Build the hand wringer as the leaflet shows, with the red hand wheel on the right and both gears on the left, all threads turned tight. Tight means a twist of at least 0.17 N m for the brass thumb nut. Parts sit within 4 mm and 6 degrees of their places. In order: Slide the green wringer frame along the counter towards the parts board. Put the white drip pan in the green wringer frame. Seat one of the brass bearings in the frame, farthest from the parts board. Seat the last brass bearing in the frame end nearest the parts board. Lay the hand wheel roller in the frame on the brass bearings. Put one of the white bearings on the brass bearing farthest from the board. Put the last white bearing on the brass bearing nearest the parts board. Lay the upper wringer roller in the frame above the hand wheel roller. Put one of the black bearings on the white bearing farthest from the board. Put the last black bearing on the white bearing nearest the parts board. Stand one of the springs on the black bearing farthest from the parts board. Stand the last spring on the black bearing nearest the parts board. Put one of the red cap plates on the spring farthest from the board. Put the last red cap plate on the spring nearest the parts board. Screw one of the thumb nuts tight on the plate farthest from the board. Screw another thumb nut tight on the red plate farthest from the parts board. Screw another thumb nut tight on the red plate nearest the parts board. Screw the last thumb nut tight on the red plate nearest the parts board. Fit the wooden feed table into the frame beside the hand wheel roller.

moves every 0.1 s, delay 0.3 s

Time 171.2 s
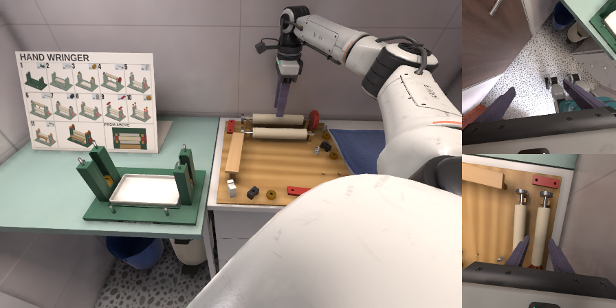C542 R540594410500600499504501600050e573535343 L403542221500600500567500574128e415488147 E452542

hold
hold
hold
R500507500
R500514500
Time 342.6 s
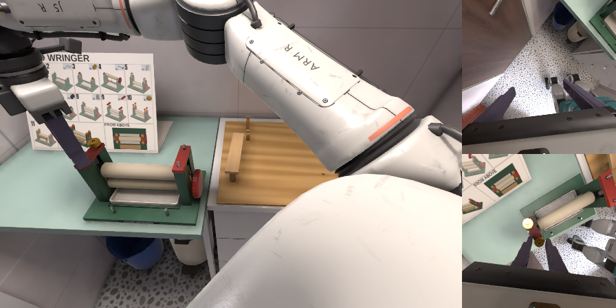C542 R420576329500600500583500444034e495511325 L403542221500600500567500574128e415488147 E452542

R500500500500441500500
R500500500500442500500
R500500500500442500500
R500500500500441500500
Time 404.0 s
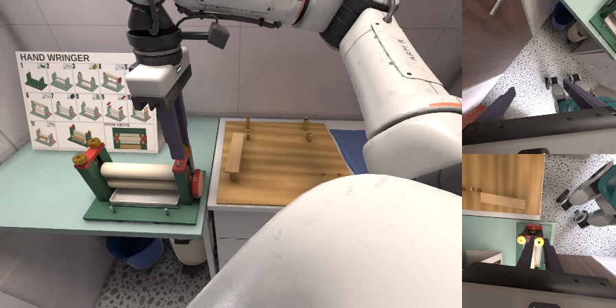C542 R474569327500600500491500400024e545513345 L403542221500600500567500574128e415488148 E452542

hold
hold
hold
hold
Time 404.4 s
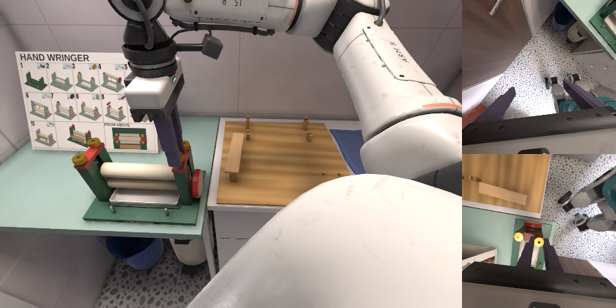C542 R472572327500600500499500400024e544515345 L403542221500600500567500574128e415488147 E452542

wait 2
R499501500
R498502500
R499504500
R500505500
R500506500
R500506500
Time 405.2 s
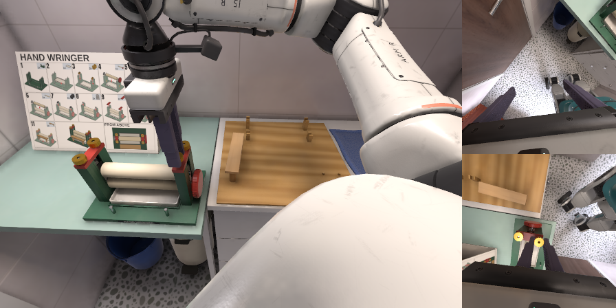C542 R472573327500600500498500400024e544515345 L403542221500600500567500574128e415488147 E452542

R500505500
hold
hold
R500501500499524500500e502496499
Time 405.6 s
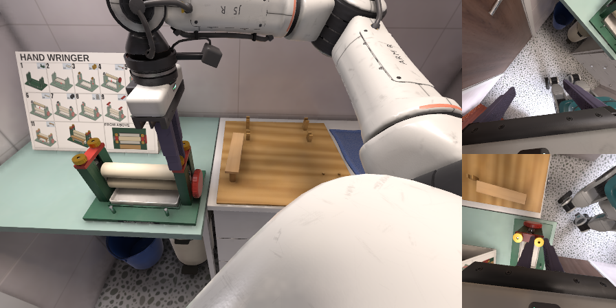C542 R472575327500600500498500400024e544516346 L403542221500600500567500574128e415488147 E452542

R500501500499548500500
R500501500500558500500
R500501500500558500500e502492497
R500501500500558500500
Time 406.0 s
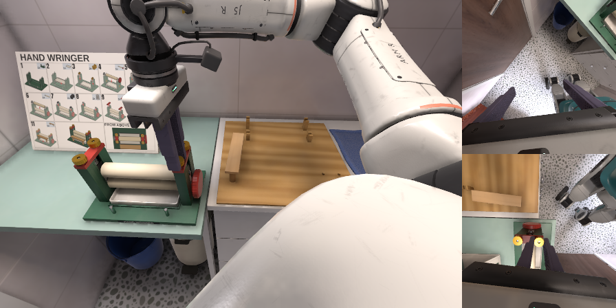C542 R472575327500600500474500403024e544516346 L403542221500600500567500574128e415488147 E452542

R500501500500558500500
R500501499500559500500e502493498
R500501499500559500500
R500501499500558500500e501491497
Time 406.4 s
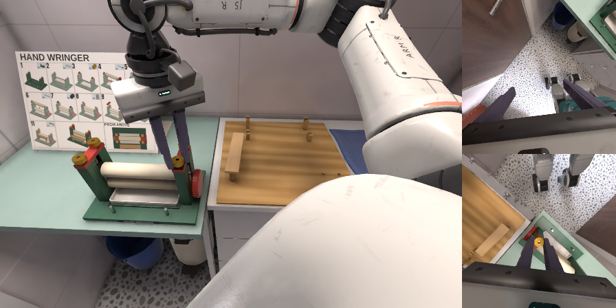C542 R472575327500600500410500457024e545512345 L403542221500600500567500574128e415488147 E452542

R500501499500558500500
R500501499500558500500
R500501499500558500500e501491496
R499501499500558500500
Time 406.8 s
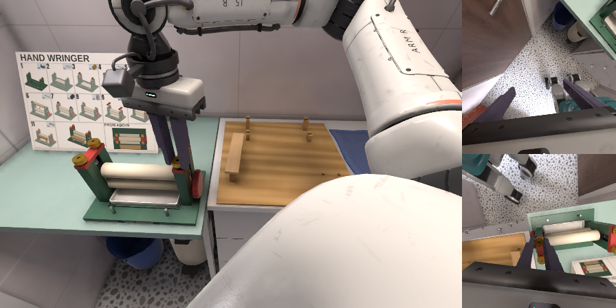C542 R472576327500600500410500543024e545510343 L403542221500600500567500574128e414488147 E452542

R499501499500559500500
R499501499500559500500e500490495
R499501499500558500500
R499502499500558500500
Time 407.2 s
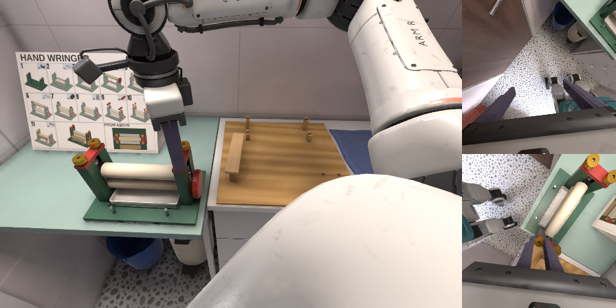C542 R472576327500600500475500597024e546506342 L403542221500600500567500574128e414488147 E452542

R499502500500558500500e500489494
R499502500500558500500
R499502500500559500500
R499502500500559500500
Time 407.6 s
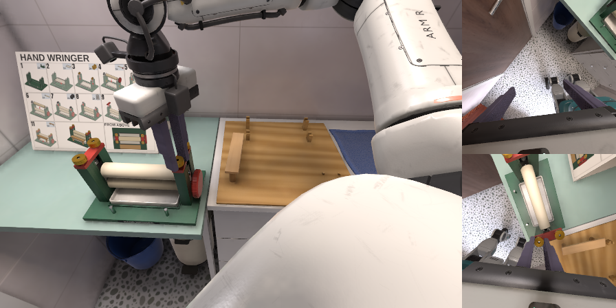C542 R472575327500600500558500581024e546502340 L403542221500600500567500574128e414488147 E452542

R499502500500558500500e499496498
R499502500500558500500e499501501
R499502500500558500500e499502501
R499502500500558500500
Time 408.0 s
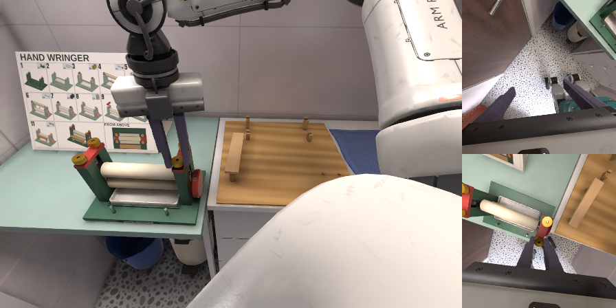C542 R472575327500600500600500507024e546497337 L403542221500600500567500574128e415488148 E452542

R499502500500555500510
R500502500500534500500
R500502500500512500500
hold
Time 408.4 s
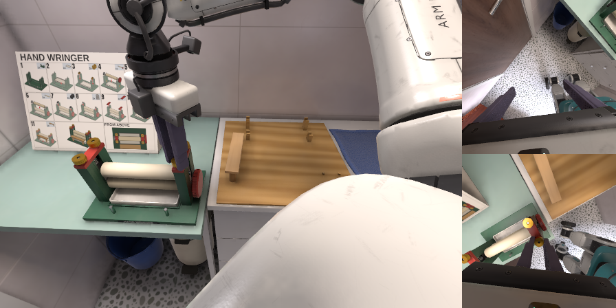C542 R472575327500600500570500428024e546497337 L403542221500600500567500574128e415488147 E452542

hold
hold
R500499500500476500500
R500499500500451500500
R500499500500442500500
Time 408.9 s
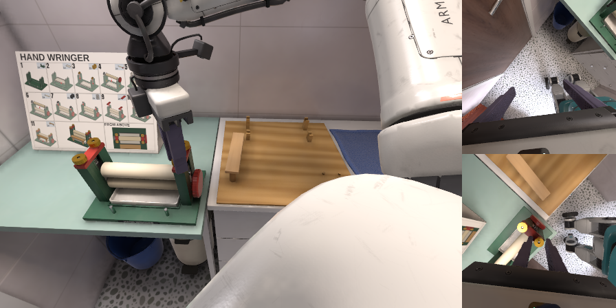C542 R472576327500600500553500415034e546495336 L403542221500600500567500574128e415488147 E452542

R500499500500442500500e500509505
R500499500500442500500
R500499500500442500500
R500500501500443500500
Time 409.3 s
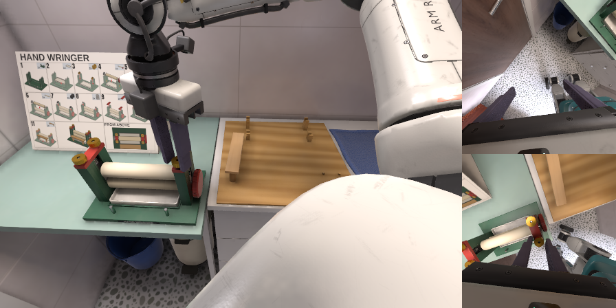C542 R472576327500600500591500458034e546499339 L403542221500600500567500574128e415488147 E452542

R500500501500443500500e500508504
R500500500500442500500
R500500500500442500500
R500500500500442500500e501508504
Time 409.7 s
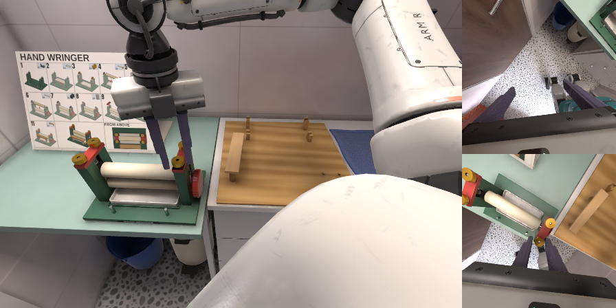C542 R472575327500600500591500542034e546504341 L403542221500600500567500574128e415488147 E452542

R500500500500442500500
R500500500500442500500
R500501500499442500500e501507503
R500501500499442500500
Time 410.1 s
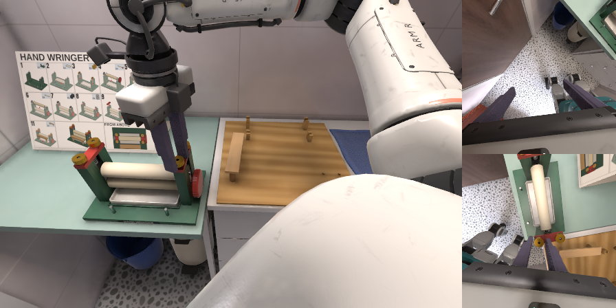C542 R472575327500600500526500597034e545507342 L403542221500600500567500574128e415488147 E452542

R500500500500442500500
R500500500500442500500e499506502
R500500500500442500500
R500500500500442500500
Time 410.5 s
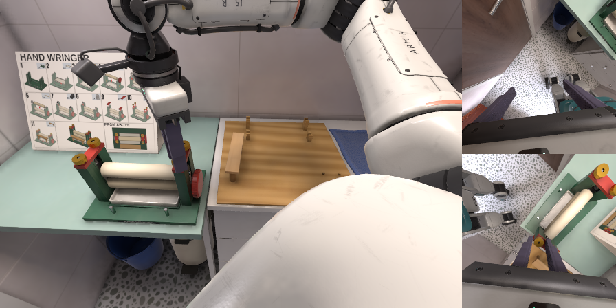C542 R472575327500600500443500582034e545511344 L403542221500600500567500574128e415488147 E452542

R500500500500442500500e499506502
R500500500500443500500
R500500500500443500500
R500501500500442500500e499506502
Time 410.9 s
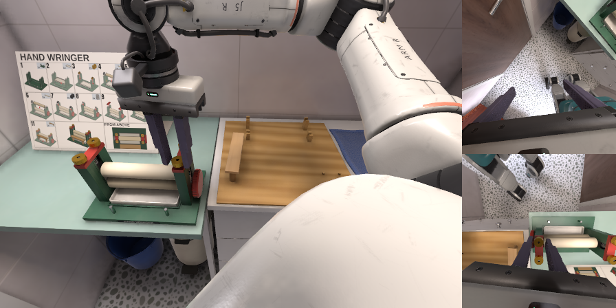C542 R472575327500600500400500508034e545514345 L403542221500600500567500574128e415488147 E452542

R500500500500442500500
R500500500500442500500
R500500500500446500478e498504501
R500500500500466500500
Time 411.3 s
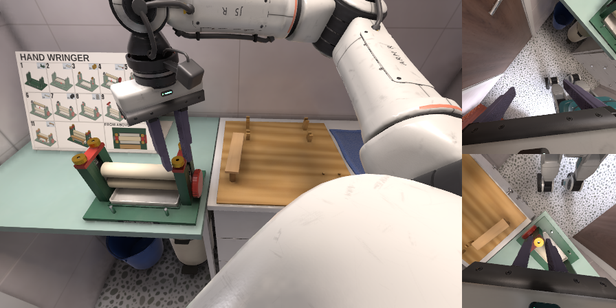C542 R472575327500600500429500430034e544517346 L403542221500600500567500574128e415488147 E452542

hold
hold
hold
hold
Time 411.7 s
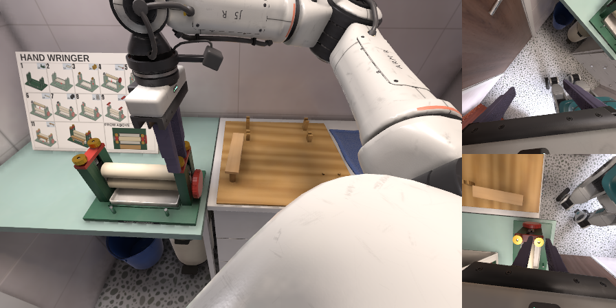C542 R472575327500600499494499400034e544519346 L403542221500600500567500574128e415488147 E452542

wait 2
R500500500500524500500
R500500500500548500500
R500500500500557500500e502493498
R500500500500557500500
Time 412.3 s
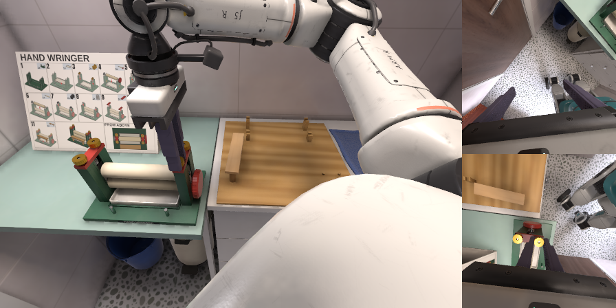C542 R472575327500600500495500400024e544519346 L403542221500600500567500574128e415488147 E452542

R500500500500558500500
R500500499500558499500e500492498
R500500499500558499500
R500500499500558500500
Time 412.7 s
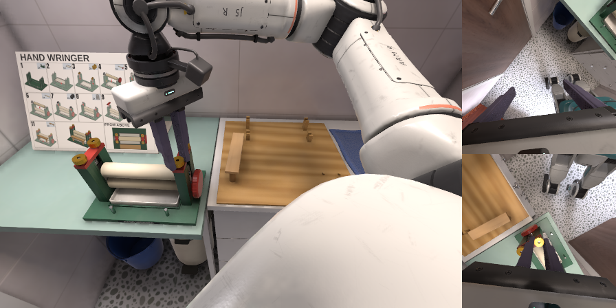C542 R472575327500600500426500433024e545517346 L403542221500600500567500574128e415488147 E452542

R499500499500558500500e500492497
R499500499500558500500
R499500499500558500500
R499500500500557500500e501492497
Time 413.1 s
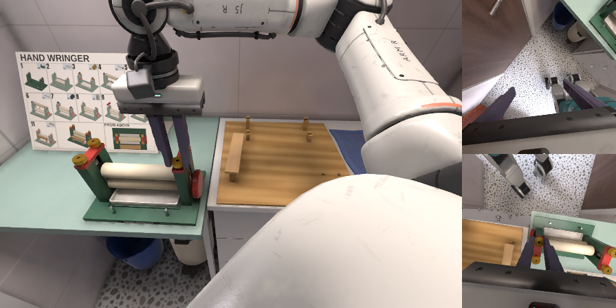C542 R472576327500600500401500514024e545514345 L403542221500600500567500574128e415488147 E452542

R499500500500557500500
R499500500500558500500
R499500500500558500500e501492497
R499500500500558501500
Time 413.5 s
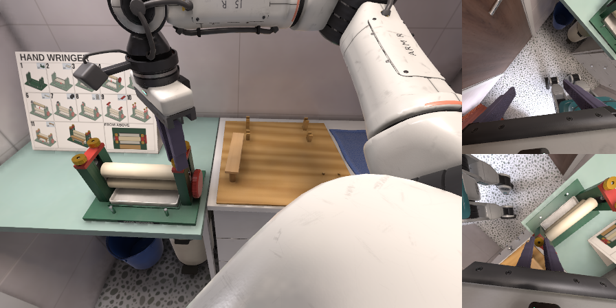C542 R472575327500600500446500584024e545510344 L403542221500600500567500574128e414488147 E452542

R499500500500558500500
R499500500500558500500e500490496
R499500500500558500500
R499500500501558500500
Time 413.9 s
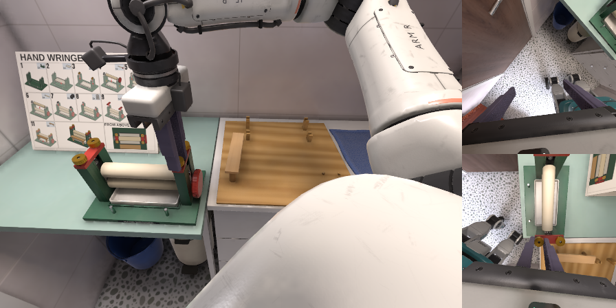C542 R472575327500600500530500595024e546507343 L403542221500600500567500574128e415488148 E452542

R499500500501558500500e500489494
R499500500500558500500
R499500501500558500500
R499500501500558500500e499488493
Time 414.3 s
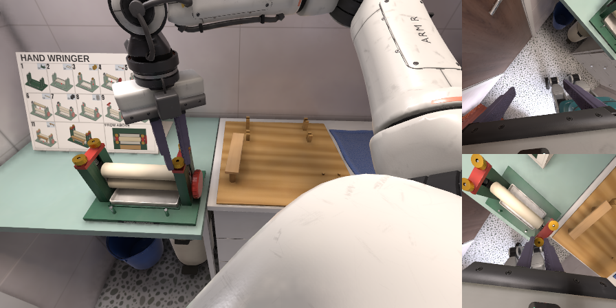C542 R472576327500600500592500538024e546504341 L403542221500600500567500574128e414488147 E452542

R500500500500558500500
R500500500500554500510
R500500500500534499500
hold
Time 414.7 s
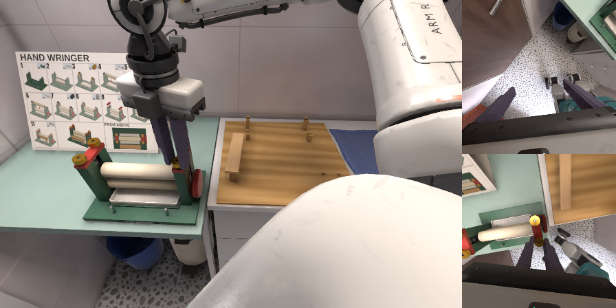C542 R472575327500600500589500454024e546499338 L403542221500600500567500574128e414488147 E452542

hold
R500500500500500500500
hold
hold
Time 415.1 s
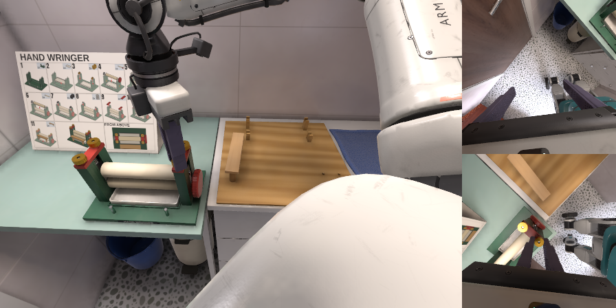C542 R472575327500600500554500416024e546496336 L403542221500600500567500574128e415488147 E452542

hold
R500501500500476500500
R500501500500451500500
R500501500500442500500e501510506
R500500501500442500500
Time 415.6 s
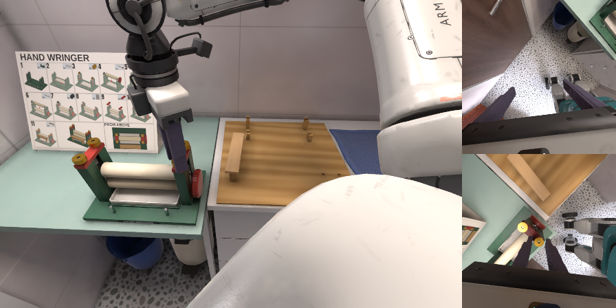C542 R472575327500600500554500416034e546496336 L403542221500600500567500574128e415488147 E452542

R500500500500442500500
R500500500500443500500e501509505
R500500500500443500500
R500500500500442500500
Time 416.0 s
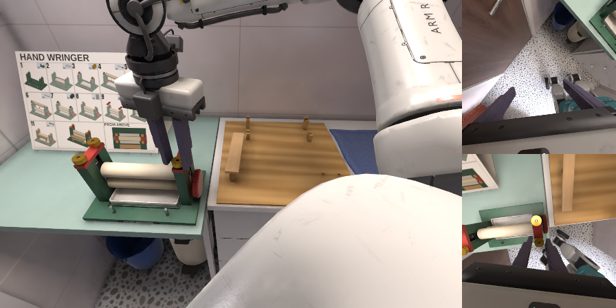C542 R472576327500600500598500479034e546500339 L403542221500600500567500574128e415488147 E452542

R500501500500442500500e500508504
R500500500500442500500
R500500500500442500500
R500500500499442500500
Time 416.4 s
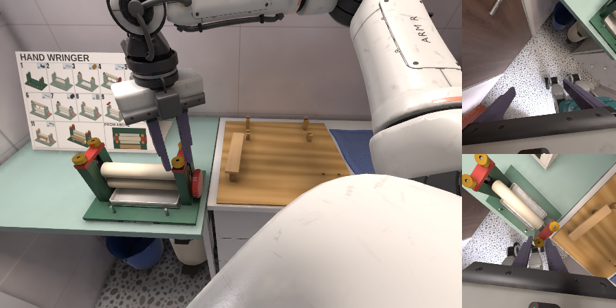C542 R472576327500600500579500561034e546505341 L403542221500600500567500574128e415488147 E452542

R500500500499442500500e500507503
R500500500500442500500
R500500500500442500500
R500500500500443500500e499506502
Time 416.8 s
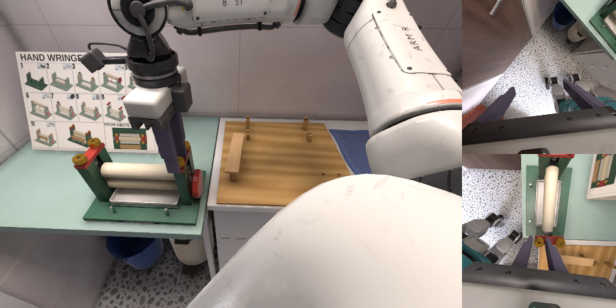C542 R472576327500600500504500600034e545509343 L403542221500600500567500574128e415488147 E452542

R500500500500443500500
R500500500500442500500
R500501500500442500500e499506502
R500500500500442500500
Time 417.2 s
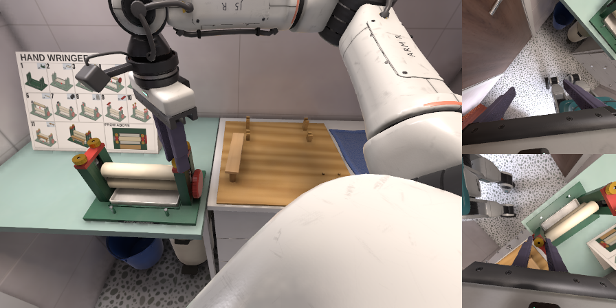C542 R472576327500600500426500568034e545512344 L403542221500600500567500574128e415488147 E452542

R500500500500442500500
R500500500500442500500e499506502
R500500500500442500500
R500500500500442500500
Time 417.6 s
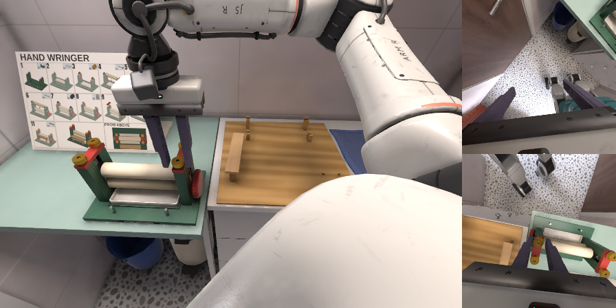C542 R472576327500600500401500487034e545515345 L403542221500600500567500574128e415488147 E452542

R500501500500443500500e498505501
R500500500500447500478
R500499500500466500500
R500500500
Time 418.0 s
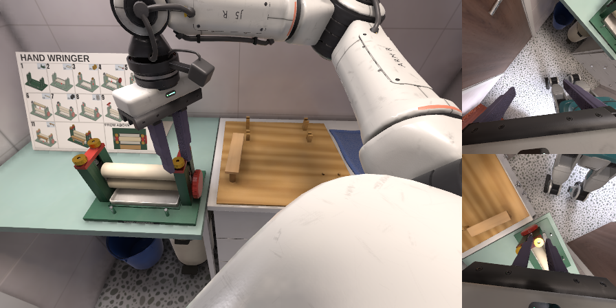C542 R472576327500600500446500416034e544518346 L403542221500600500567500574128e415488147 E452542

hold
R500500500501500500500
hold
hold
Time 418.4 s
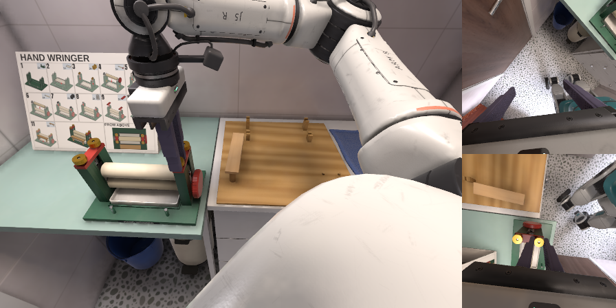C542 R472576327500600499495499400024e544519347 L403542221500600500567500574128e415488147 E452542

R500500500500524500500
R500500500500548500500e501493498
R500500500500557500500
R500500500500558500500
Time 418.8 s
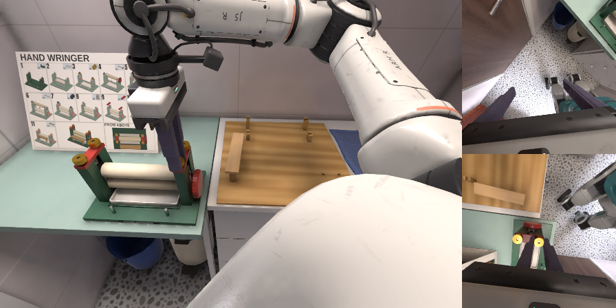C542 R472576327500600500495500400024e544519347 L403542221500600500567500574128e415488147 E452542

R500500500500558500500e500493498
R500500500500558500500
R500500500500558500500
R500500500500558500500e501494498
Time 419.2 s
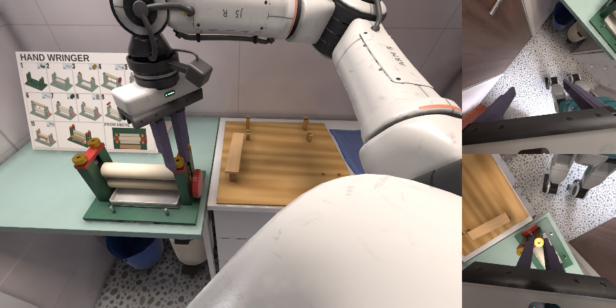C542 R472576327500600500426500433024e545517346 L403542221500600500567500574128e415488147 E452542

R500500500500558500500
R499501500500558500500e501491497
R499501500500558500500
R499501500500558500500
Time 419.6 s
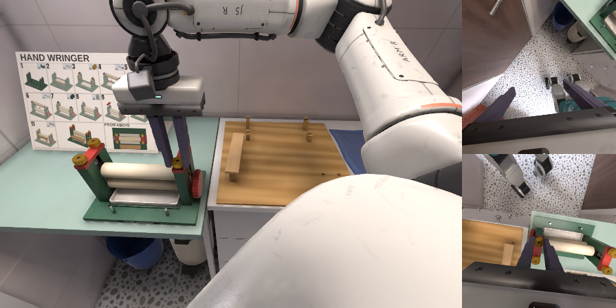C542 R472576327500600500401500514024e545514345 L403542221500600500567500574128e415488147 E452542

R499501500500558500500
R499501500500558500500e501491497
R499501500500558500500
R499501500500558500500
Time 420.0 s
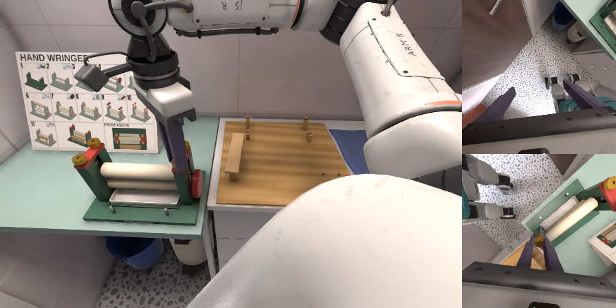C542 R472576327500600500447500585024e545511344 L403542221500600500567500574128e414488147 E452542

R499501500500558500500e501491496
R499501500500558500500
R499501500500558500500
R499501501500557500500
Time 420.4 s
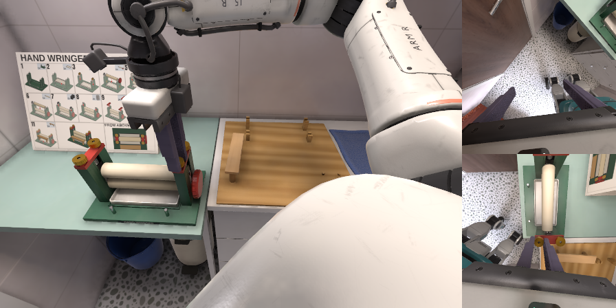C542 R472576327501600500531500595024e545508343 L403542221500600500567500574128e414488147 E452542

R499501501501557500500e500489494
R499501501501558500500
R499501501500558500500
R500501501500558500500e500488494
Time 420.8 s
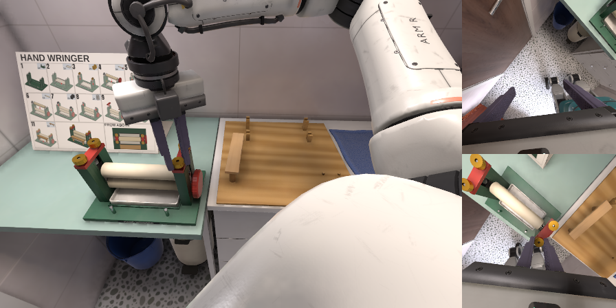C542 R472576327500600499592500538024e546504341 L403542221500600500567500574128e414488147 E452542

R500501501500558500500
R500501501500554500510
R500501501500534499500
R500501500500512499500
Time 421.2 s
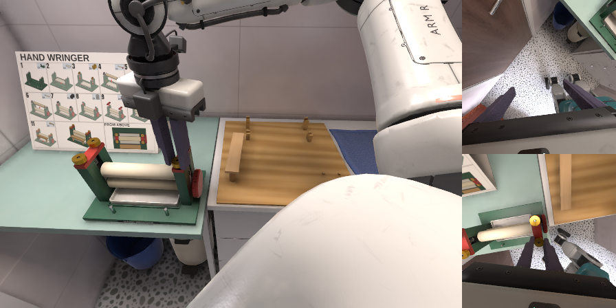C542 R472576327500600500589500454024e546499339 L403542221500600500567500574128e415488148 E452542

hold
hold
R500499500
hold
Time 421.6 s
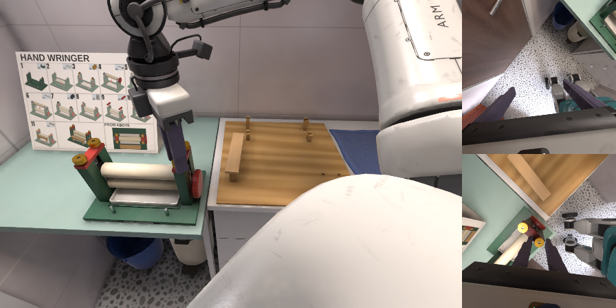C542 R472576327500600500554500416034e546497337 L403542221500600500567500574128e415488147 E452542

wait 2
R500500500500476500500
R500500500500452500500e501508505
R500500500500443501500
R500500500500442501500
